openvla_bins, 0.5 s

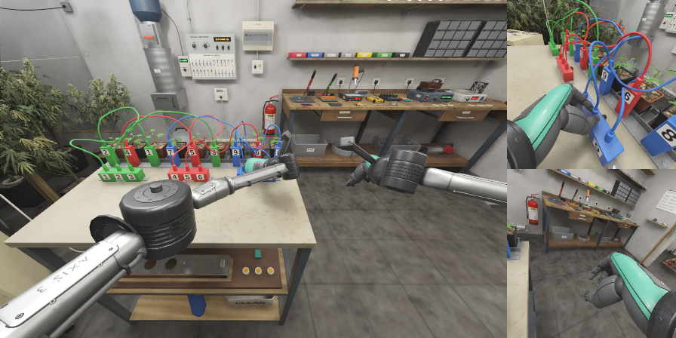R 300 31 515, -10 51 86, 66 -61 44, 12, tips 15 28 124, 15 67 126, 6 43 74, -10 40 66, -21 39 59. L 14 0 679, 8 19 98, 98 16 -11, 0, tips 18 -39 123, 15 -61 127, 7 -45 62, -10 -44 56, -22 -41 51. Base. Head 0 28. Camera 451, 0 -82 -58

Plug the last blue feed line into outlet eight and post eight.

128 128 128 128 128 128 32 128 128 128 128 128 128 128 128 128 128 128 128 128 128 128 127 123 124 128 128 128 0 128 133 132 126 124 132 128 128 128 128 128 128 127 127 127 128 128 128 128 128
